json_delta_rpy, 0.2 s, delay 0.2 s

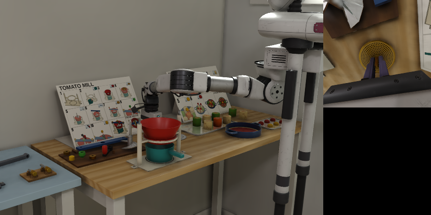R 776 45 27, 0 1 -100, 93 -37 -1, 11. Base. Camera -256 1582 622, 52 -82 -24, -84 -54 1

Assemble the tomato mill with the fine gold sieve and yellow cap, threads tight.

{"arm": {"position": {"x": -6.4, "y": 7.7, "z": 43.9}, "grip": 0.00}}
